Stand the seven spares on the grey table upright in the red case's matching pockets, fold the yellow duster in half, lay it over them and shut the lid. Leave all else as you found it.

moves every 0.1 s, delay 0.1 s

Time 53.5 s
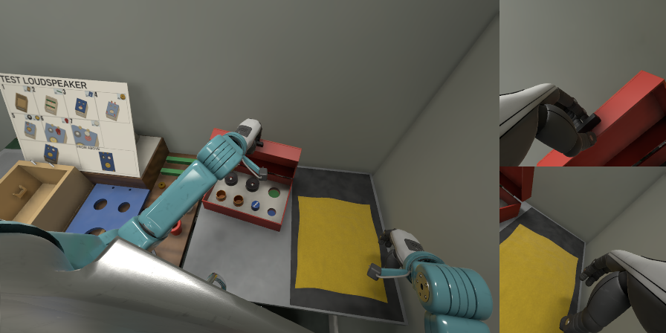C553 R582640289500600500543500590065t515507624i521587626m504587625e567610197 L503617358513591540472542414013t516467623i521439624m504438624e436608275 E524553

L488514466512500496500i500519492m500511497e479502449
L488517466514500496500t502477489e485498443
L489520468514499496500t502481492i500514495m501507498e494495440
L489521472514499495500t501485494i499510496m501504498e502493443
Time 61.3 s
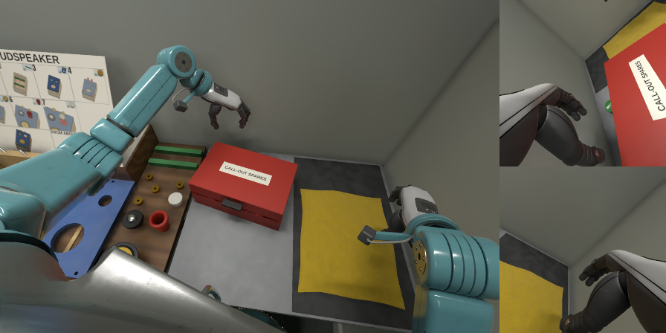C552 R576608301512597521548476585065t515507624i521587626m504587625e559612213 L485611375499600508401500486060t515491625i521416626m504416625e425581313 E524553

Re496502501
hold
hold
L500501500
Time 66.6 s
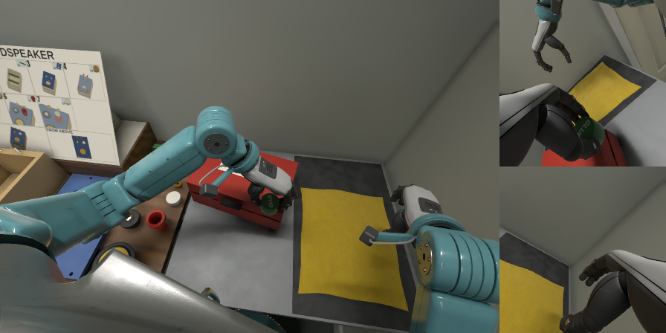C552 R576607301512597521548476585065t515507624i521587626m504587625e557611213 L512613305500600501401500512035t515479624i521429625m504429625e427598293 E524553

L501547484t500485497
L500553495
L500550499
L500541500
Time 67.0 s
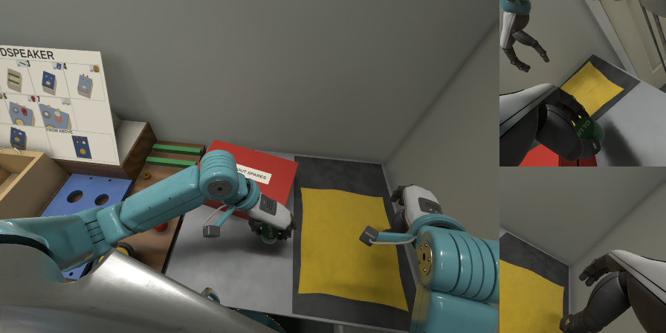C552 R576607301512597521548476585065t515507624i521587626m504587625e557611213 L513630299500600500401500513035t515479624i521429625m504428625e424601285 E524553

L500530500
L500520500
L500512500
L500505500
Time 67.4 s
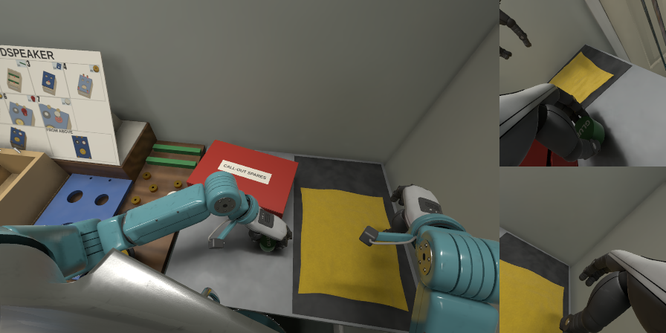C552 R576607301512597521548476585065t515507624i521587626m504587625e557611213 L513644299500600500401500513035t515479624i521429625m504428625e422603281 E524553

hold
L500500500
hold
Lt500488498i499507499m501504499
Lt500496500i500502500m500501500
L500501500t500501500i500499500m500499500
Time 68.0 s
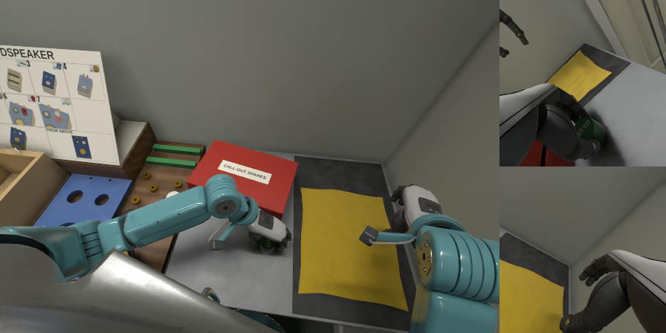C552 R576607301512597521548476585065t515507624i521587626m504587625e557611213 L513645299500600500401500513035t515479624i521429625m504428625e422603281 E524553

Lt500501500i500499500m500499500
L500499500t500501500i500498500m500498500
Lt500502500i500498500m500498500
L500496500t500505500i500494500m500494500
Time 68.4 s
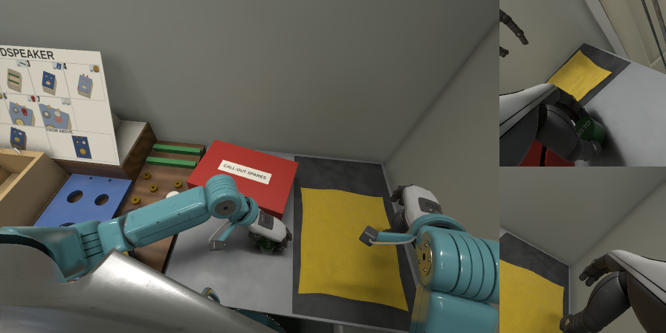C552 R576607301512597521548476585065t515507624i521587626m504587625e557611213 L513646299500600500401500513039t515481625i521427626m504427626e422603281 E524553

L500487500500499500500t500506500i500494500m500494500
L500476500501498500500
L500462500501497500500
L499451501501496500500i500499500e507498510
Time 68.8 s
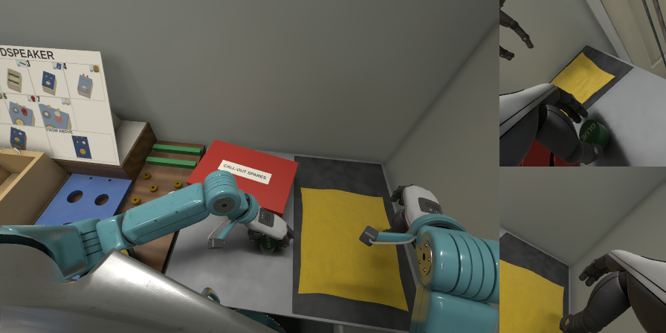C552 R576607301512597521548476585065t515507624i521587626m504587625e557611213 L513640299500600500401500511050t515486625i521421626m504421626e422603282 E524553

L498446505501495500500e510496514
L495449512500495500500
L487465527500495501500
L480482541501494501500
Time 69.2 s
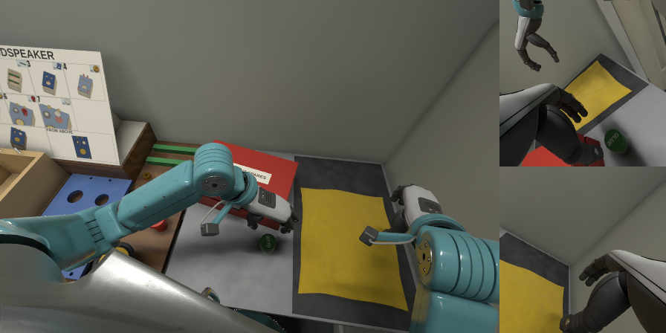C552 R576607301512597521548476585065t515507624i521587626m504587625e557611213 L512619302500600502400500505052t515487625i521420626m504420626e425601288 E524553

L476494549501494500500
L475499551501495500500
L475501551501496500500
L475501551501496500500e490489509
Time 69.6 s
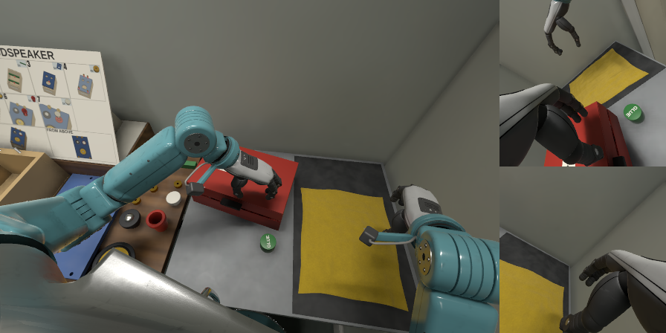C552 R576607301512597521548476585065t515507624i521587626m504587625e557611213 L502614320500600503400500497052t515487625i521420626m504420626e419594294 E524553

L475501551501495500500
L476501551502495500500
L476501551502495500500
L475501551501495501500
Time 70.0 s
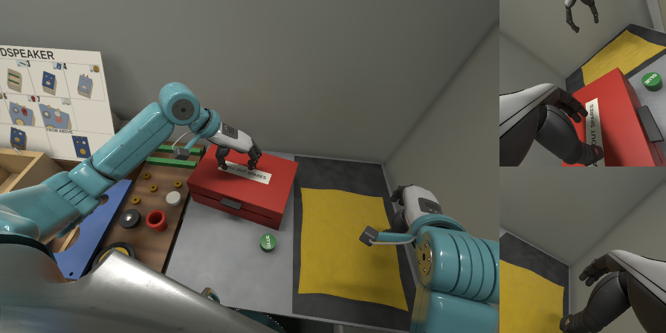C552 R576607301512597521548476585065t515507624i521587626m504587625e557611213 L492615342500600504400500490052t515487625i521420626m504420626e415590298 E524553

L475501551501495501500
L476501550502495500500
L476500549502496500500
L478500546502496500500
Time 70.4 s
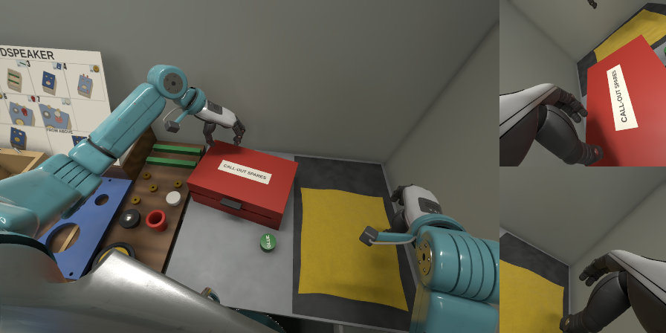C552 R576607301512597521548476585065t515507624i521587626m504587625e557611213 L480615366499600506402500482052t515487625i521420626m504420626e417583307 E524553

L483500536501496500500
L488501525
L493501513
L498500504501499501500
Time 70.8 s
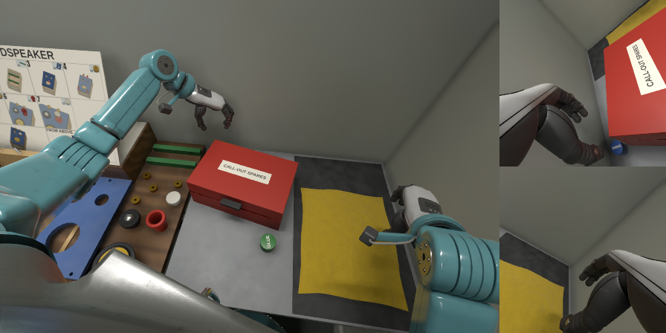C552 R576607301512597521548476585065t515507624i521587626m504587625e557611213 L473615379499600506402501479052t515487625i521420626m504420626e420579311 E524553

L500500500
hold
hold
L500510500
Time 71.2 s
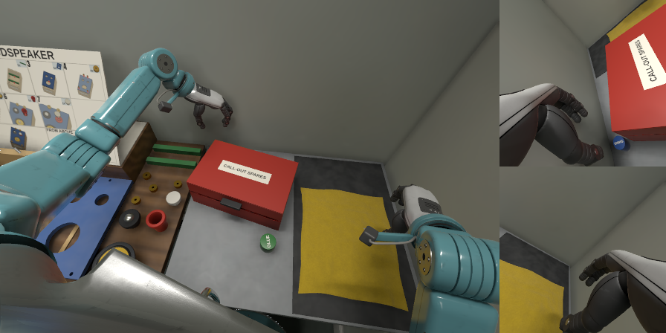C552 R576607301512597521548476585065t515507624i521587626m504587625e557611213 L473615380498600507402500478052t515487625i521420626m504420626e421579311 E524553

L500521500
L500530500
L500533500
L500535500
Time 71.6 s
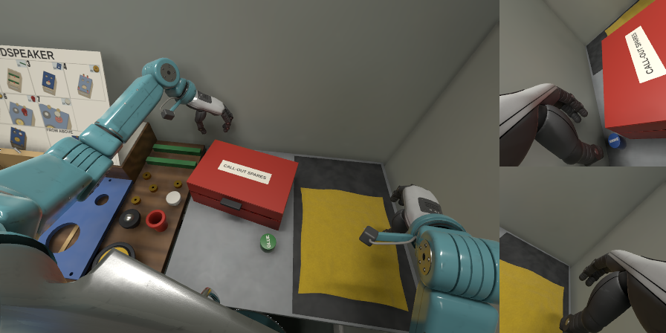C552 R576607301512597521548476585065t515507624i521587626m504587625e557611213 L473623380498600507402500478052t515487625i521420626m504420626e422581310 E524553

L500535500
L500534500
L500532500
L500526500
